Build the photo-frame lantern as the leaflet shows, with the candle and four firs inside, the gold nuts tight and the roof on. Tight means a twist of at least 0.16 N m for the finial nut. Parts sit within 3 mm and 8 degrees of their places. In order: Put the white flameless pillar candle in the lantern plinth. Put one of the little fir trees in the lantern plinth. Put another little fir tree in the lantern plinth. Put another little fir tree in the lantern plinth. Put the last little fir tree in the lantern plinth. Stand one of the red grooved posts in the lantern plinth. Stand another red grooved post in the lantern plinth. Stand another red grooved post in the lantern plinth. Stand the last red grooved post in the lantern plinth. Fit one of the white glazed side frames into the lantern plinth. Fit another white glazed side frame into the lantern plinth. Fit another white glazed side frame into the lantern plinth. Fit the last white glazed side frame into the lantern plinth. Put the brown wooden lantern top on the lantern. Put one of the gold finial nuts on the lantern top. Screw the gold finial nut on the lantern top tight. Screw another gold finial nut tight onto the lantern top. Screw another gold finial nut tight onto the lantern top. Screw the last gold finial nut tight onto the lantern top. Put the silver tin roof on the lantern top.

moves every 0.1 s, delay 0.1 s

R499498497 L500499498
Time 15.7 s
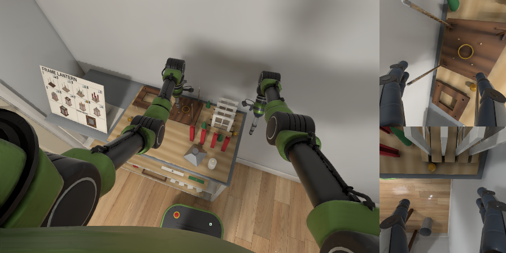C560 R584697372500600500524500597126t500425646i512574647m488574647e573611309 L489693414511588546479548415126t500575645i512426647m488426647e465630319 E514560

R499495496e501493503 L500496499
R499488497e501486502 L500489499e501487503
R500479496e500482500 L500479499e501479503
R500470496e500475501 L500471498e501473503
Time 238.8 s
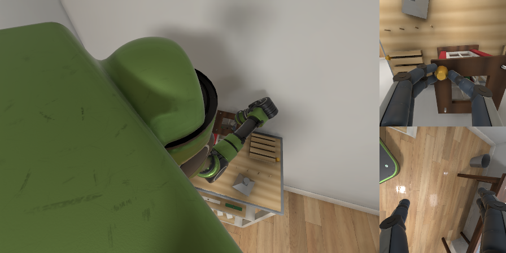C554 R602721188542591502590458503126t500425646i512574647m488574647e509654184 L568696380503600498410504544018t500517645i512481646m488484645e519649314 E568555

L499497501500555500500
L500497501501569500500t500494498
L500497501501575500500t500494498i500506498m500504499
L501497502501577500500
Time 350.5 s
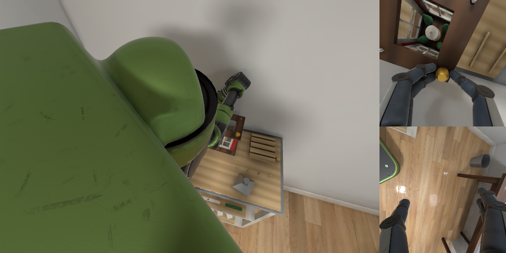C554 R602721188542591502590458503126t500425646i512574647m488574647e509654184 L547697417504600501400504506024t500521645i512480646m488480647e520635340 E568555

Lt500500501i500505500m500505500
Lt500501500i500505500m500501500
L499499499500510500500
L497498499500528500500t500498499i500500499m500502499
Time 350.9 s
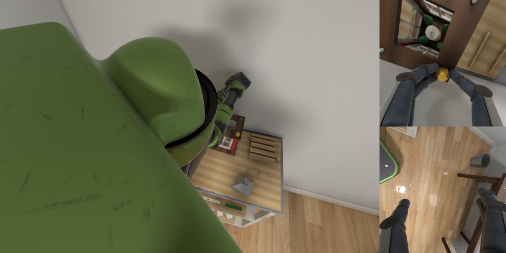C554 R602721188542591502590458503126t500425646i512574647m488574647e509654184 L547697417504600500400504506020t500521646i512485647m488483647e521635340 E568555

L496498499500546500500t500492498i500503499m500506498
L496497500500557500500t500487496i500508497m500510497
L498498500501561500500t500486495i500511496m500512496
L499499500501563500500t500486494i500512495m500514495
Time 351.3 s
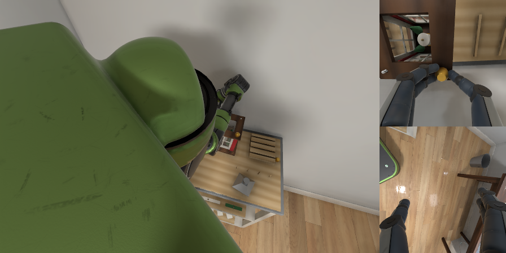C554 R602721187542591502590458503126t500425646i512574647m488574647e508654184 L546697417504600498414504550016t500518645i512485646m488483647e518639335 E568555

L500499499501553500500
L500499499501535500500i500511496
hold
hold
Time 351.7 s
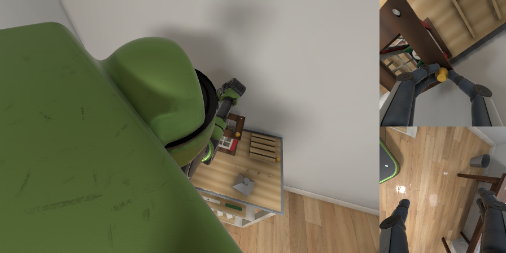C554 R602721188542591502590458503126t500425646i512574647m488574647e509654184 L546697418502600496451504587015t500517645i512486646m488484647e513645328 E568555

L499498499501502500500
hold
hold
L500498499500510500500t500484493i500512495m500516494
L500498499500520500500t500479490i500516493m500520491
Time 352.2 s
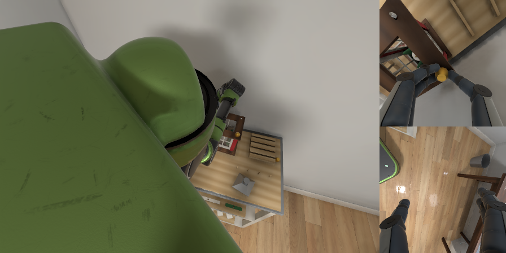C554 R602721188542591502590458503126t500425646i512574647m488574647e509654184 L546697418502600497453504588015t500517645i512486646m488484647e513645327 E568555

L500498499500528500500t500478490i500517493
L500498499501529500500m500520491
L500498499501522499500
hold
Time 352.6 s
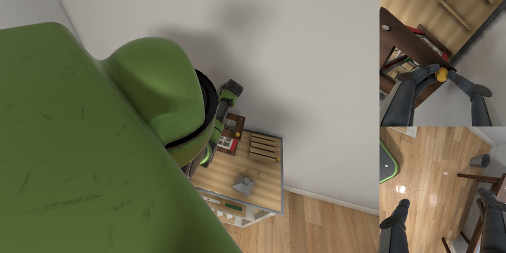C554 R602721188542591502590458503126t500425646i512574647m488574647e509654184 L547697418501600496475504597014t500517645i512486646m488484646e511646326 E568555

hold
hold
hold
hold
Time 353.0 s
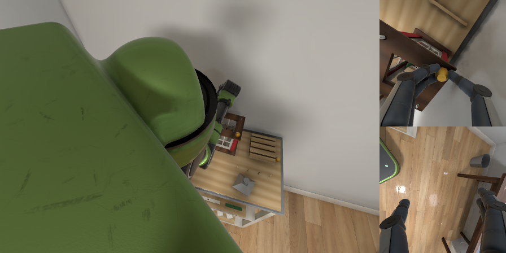C554 R602721188542591502590458503126t500425646i512574647m488574647e509654184 L547697418501600496486504599014t500517645i512487646m488484646e510647325 E568555

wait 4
L500497499500507500500
L500497499500514500500
L500497499500520500500
L501497499501521500500
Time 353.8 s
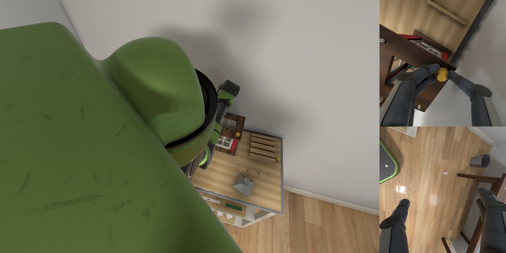C554 R602721188542591502590458503126t500425646i512574647m488574647e509654184 L547697418501600496494504600014t500517645i512486646m488484646e510647325 E568555

L500497499501516500500
hold
hold
hold
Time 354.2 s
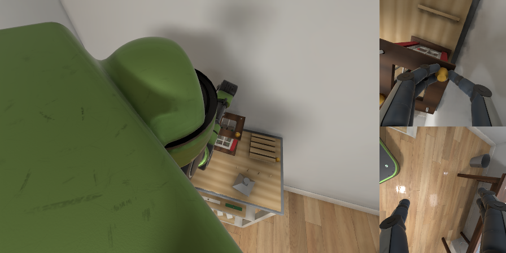C554 R602721187542591502590458503126t500425646i512574647m488574647e509654184 L547697418500600496510504599014t500517645i512486646m488484646e509648324 E568555

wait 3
L499497498
hold
hold
Lt500483493i500512495m500516494
Lt500494498i500504499m500506498
Lt500501500i500499500m500499500
L499497498t500502500i500498500m500498500
Lt500503500i500497500m500497500
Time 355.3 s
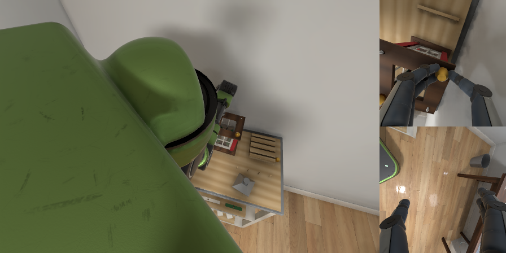C554 R602721187542591502590458503126t500425646i512574647m488574647e509654184 L547697418500600497510503599017t500518645i512486646m488483647e508648324 E568555

Lt500503500i500496500m500496500
Lt500508500i500490500m500492499
hold
Lt500504500m500496500
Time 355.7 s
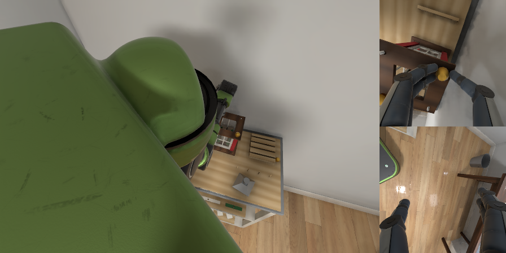C554 R602721188542591502590458503126t500425646i512574647m488574647e509654184 L547696418500600497511503599026t500523645i512481646m488478647e509648324 E568555

Lt500501500
L499499499500497500500
L499498499500482500500
L499498500500465500500
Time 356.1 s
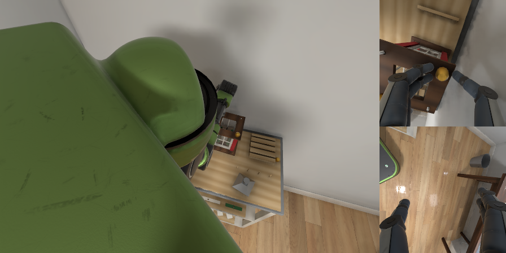C554 R602721188542591502590458503126t500425646i512574647m488574647e509654184 L547696418500600497510503599036t500527645i512474646m488474647e508648324 E568555

L499497499500451500500
L499498499500444500500
L499498498500441500500
L498498497500440501500
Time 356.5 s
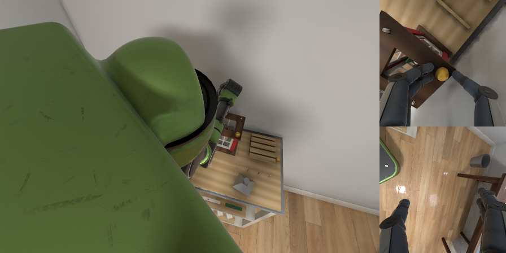C554 R602721188542591502590458503126t500425646i512574647m488574647e509654184 L547696418502600496468504595036t500527645i512474646m488474647e512646327 E568555

L499498497500440501500
L499498497500440501500
L500499497500440501500
L501499497500444501500t500496500i500503500m500504500
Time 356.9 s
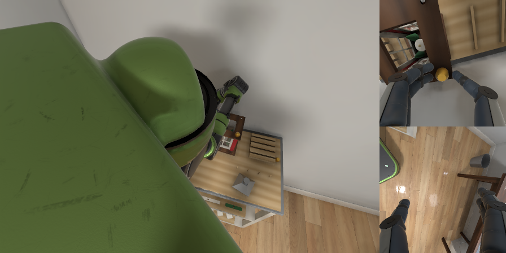C554 R602721188542591502590458503126t500425646i512574647m488574647e509654184 L546696417504600498417505556036t500527645i512474646m488474647e517641333 E568555

L501499498500459501500i500504500m500505500
L500499498500476501500t500496500m500505500
Lt500496500i500504500m500505500
Lt500496500i500504500m500505500
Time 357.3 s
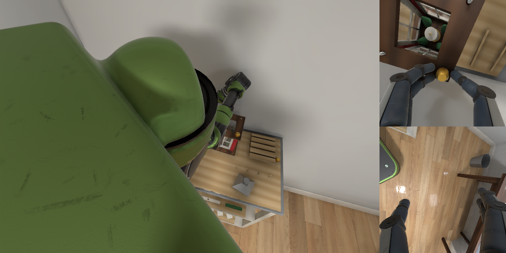C554 R602721188542591502590458503126t500425646i512574647m488574647e509654184 L547696417504600500400504509028t500523645i512477646m488478647e520636339 E568555

Lt500496500i500504500m500505500
Lt500496500i500504500m500501499
Lt500496500i500504500m500500499
L499499499500502500500t500501500i500504500
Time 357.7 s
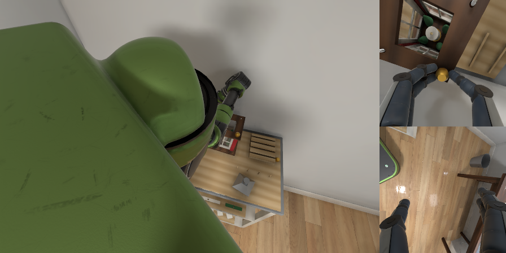C554 R602721188542591502590458503126t500425646i512574647m488574647e509654184 L547696417503600500400503506021t500519645i512481646m488481647e521635340 E568555

L499499499500510500500i500504500
L498499499500519500500i500504500
L498498499500527500500i500504500
L499498499500529500500i500499500m500499500
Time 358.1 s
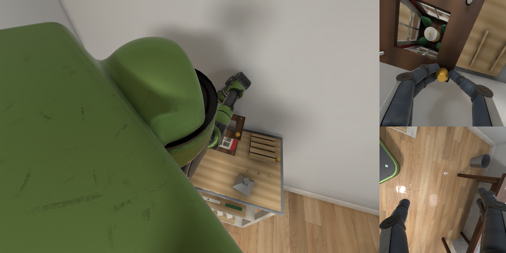C554 R602721188542591502590458503126t500425646i512574647m488574647e509654184 L547696417503600500401503514020t500520645i512485646m488480646e520636339 E568555

L499499499501522500500t500493498i500505498m500505499
L499499499501513500500t500488496i500508497m500508498
hold
Lt500488496i500508497m500510497
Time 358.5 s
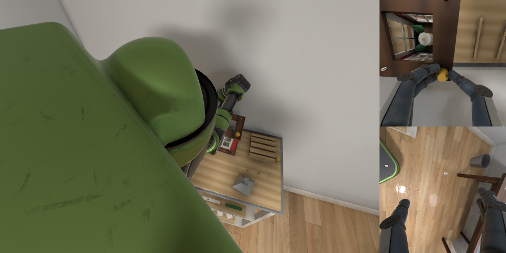C554 R602721188542591502590458503126t500425646i512574647m488574647e509654184 L546696417503600499408503539017t500518645i512487646m488481646e518639335 E568555

Lt500487495i500509496m500512496
Lt500486494i500510496m500513496
Lt500485494i500511496m500514495
L500498499500501500500
L500498499500510500500
L499498500500519500500
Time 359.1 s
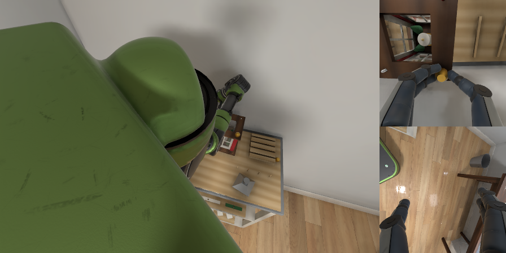C554 R602721188542591502590458503126t500425646i512574647m488574647e509654184 L546696417503600499409503540014t500517644i512488645m488482646e518639335 E568555

L499498500500527500500
L500499500500529500500t500483492i500512495m500515494
L500499500500522500500t500481491i500514494m500517493
L500499499t500479490i500515494m500519493
